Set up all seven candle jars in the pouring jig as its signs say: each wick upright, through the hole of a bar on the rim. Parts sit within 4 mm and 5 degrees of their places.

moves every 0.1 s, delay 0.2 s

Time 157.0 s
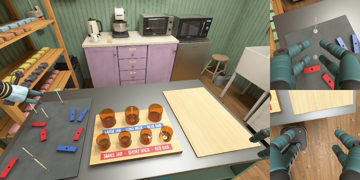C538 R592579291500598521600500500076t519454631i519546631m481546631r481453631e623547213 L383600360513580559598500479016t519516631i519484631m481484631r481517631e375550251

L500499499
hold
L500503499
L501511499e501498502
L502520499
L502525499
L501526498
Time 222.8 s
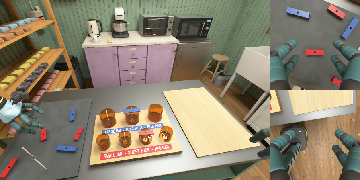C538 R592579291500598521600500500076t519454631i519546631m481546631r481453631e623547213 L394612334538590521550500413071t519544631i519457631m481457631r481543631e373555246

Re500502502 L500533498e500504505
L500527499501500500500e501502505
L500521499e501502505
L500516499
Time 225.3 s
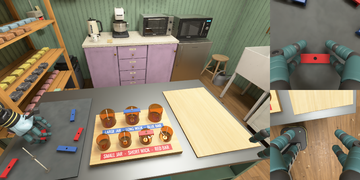C538 R592579291500598521600500500076t519454631i519546631m481546631r481453631e623547213 L394629334538590522550500413027t519525629i519481628m481463631r481538631e374557248

Lr500496500
Lm500503500
L502499499m500504500
L510494498500497500500r500495500
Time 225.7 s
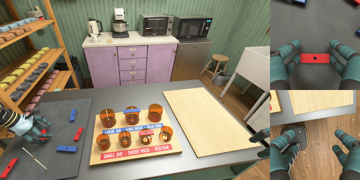C538 R592579291500598521600500500076t519454631i519546631m481546631r481453631e623547213 L394629334538590522550500413056t519536631i519464631m481461631r481539631e374557248

L521489497500493500500m500505499
L536483496500487500500r500495499
L549480495500482500500m500506499r500494499
L558478494500479500500m500506500
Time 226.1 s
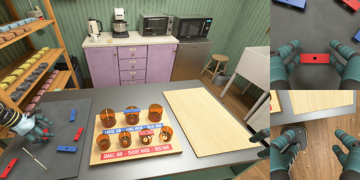C538 R592579291500598521600500500076t519454631i519546631m481546631r481453631e623547213 L400626333536590524556500417056t519536631i519464631m481461631r481538631e374557246

L564477493500477500500
L566477493500476499500m500507500r500493500
L566477493501475499500
L566478493501475499500m500508500e509486529
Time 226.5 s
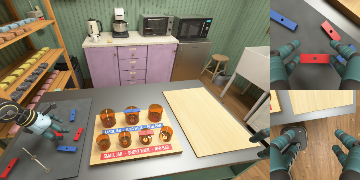C538 R592579292500598521600500500076t519454631i519546631m481546631r481453631e622547214 L424618331526590534578501438056t519536631i519464631m481461631r481538631e373556246

L566478493500475499500
L566478493500476499500r500492499
L566478493500476499500m500508499
L566477493500475499500m500509499
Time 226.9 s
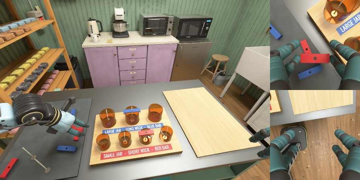C538 R592579292500598521600500500076t519454631i519546631m481546631r481453631e623547214 L444611330517590540592501460056t519536631i519463631m481462631r481538631e378550258

L566478493500475499500r500491499e550474560
L567479493500475499500e559474558
L566482493500476499500m500509499e566477552
L562490494501478499500m500510499r500490499e567484544
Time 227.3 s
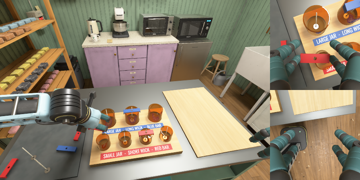C538 R592579291500598521600500500076t519454631i519546631m481546631r481453631e622547213 L467603328504590543599501488056t519536631i519463631m481462631r481538631e393541279

L554500494501481499500
L537511495501487499500
L521517496500493499500r500489499
L507515498m500511499
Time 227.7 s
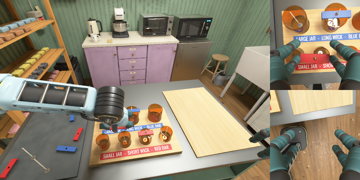C538 R592579291500598521600500500076t519454631i519546631m481546631r481453631e622547213 L486602326494590544599501512056t519536631i519463631m481462631r481538631e414538292

hold
Lr500488499
Lm500512499
hold
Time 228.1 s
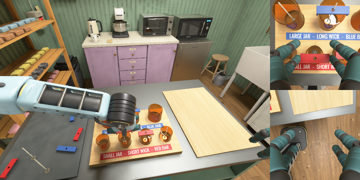C538 R592579291500598521600500500076t519454631i519546631m481546631r481453631e622547213 L488606326494590543599500515056t519536631i519463631m481462631r481538631e417539294

hold
Lr500487499
L498499499m500513499
hold
L498499499r500487499
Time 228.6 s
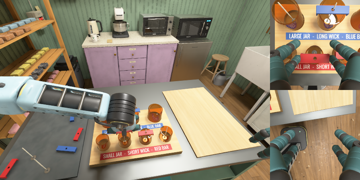C538 R592579291500598521600500500076t519454631i519546631m481546631r481453631e622547213 L488606326494590543599500514056t519536631i519463631m481462631r481538631e417539294

hold
Lm500514498r500486499
hold
L499500498
Lm500514498
Lr500485498
Lm500515498
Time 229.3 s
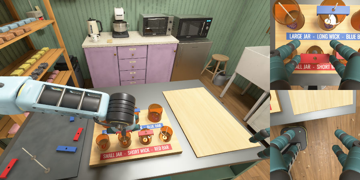C538 R592579291500598521600500500076t519454631i519546631m481546631r481453631e622547213 L488606326494590543599500514056t519536631i519463631m481462631r481538631e417539294

hold
Lr500484498
hold
hold
hold
Lm500516498r500483498
hold
hold
hold
Lr500482497
hold
Lm500517498
hold
Lr500482497
hold
hold
Lm500518497r500482497
hold
Lm500519497r500481497
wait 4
Lm500520497
hold
Lr500480496
hold
hold
Lm500521496
hold
hold
Lm500521496
hold
Lm500522496r500479496
L498501499
L498502498
L498504498
L499505498
